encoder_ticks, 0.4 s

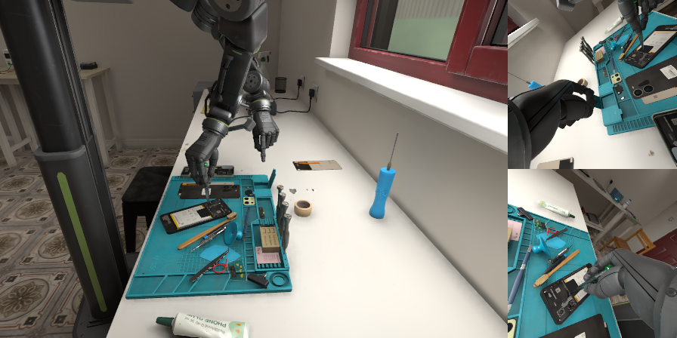R joints 64 32 -134 97 -103 71 38, 245 -259 840, 0 -6 -100, -78 -63 3, 1, tips 11 33 104, 20 47 106, 5 45 105, -8 34 52, -18 34 47. L joints 59 -2 -120 53 113 -18 -44, 421 -119 842, -6 0 -100, -13 99 1, 0, tips 28 -65 79, 24 -89 104, 5 -33 54, -8 -32 49, -18 -31 46. Torso joints 923. Base. Camera 189 -866 1180, 24 86 -45, 96 -26 2
2773,2417,519,3148,878,2856,2483,1,11,33,104,20,47,106,5,45,105,-8,34,52,-18,34,47,2716,2022,677,2656,3338,1843,1546,0,28,-65,79,24,-89,104,5,-33,54,-8,-32,49,-18,-31,46,923,0,0,2048

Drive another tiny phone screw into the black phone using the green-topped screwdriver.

2777,2420,519,3153,879,2858,2483,0,12,36,103,20,44,105,5,44,104,-8,34,52,-18,34,47,2717,2022,677,2656,3338,1843,1546,0,28,-65,79,24,-92,102,5,-33,54,-8,-32,49,-18,-31,46,923,0,0,2048
